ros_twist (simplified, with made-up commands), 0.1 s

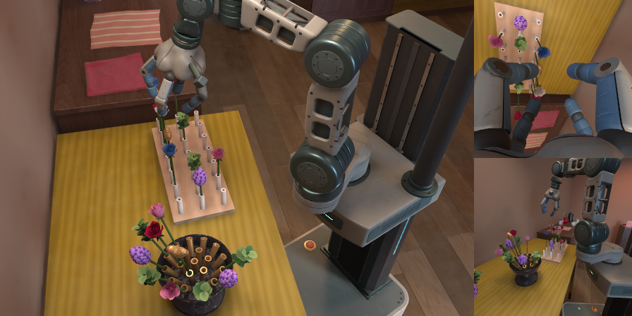R 421 -220 1172, 22 -19 -96, 59 -76 29, 62, tips 0 -41 158, 40 0 157, 0 40 157, -41 0 157. Base. Camera 771 571 1847, -39 -58 -71, -83 56 0

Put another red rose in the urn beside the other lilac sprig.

twist: {linear: {x: -0.082, y: -0.215, z: -0.061}, angular: {x: -0.06, y: 0.00, z: -0.39}}
gripper: {position: 0.062}
thumb: {thumb_x: 0.000, thumb_y: 0.000, thumb_z: 0.000}
index: {index_x: 0.000, index_y: 0.000, index_z: 0.000}
middle: {middle_x: 0.000, middle_y: 0.000, middle_z: 0.000}
ring: {ring_x: 0.000, ring_y: 0.000, ring_z: 0.000}
cmd_vel: {linear: {x: 0.000, y: 0.000}, angular: {z: 0.00}}
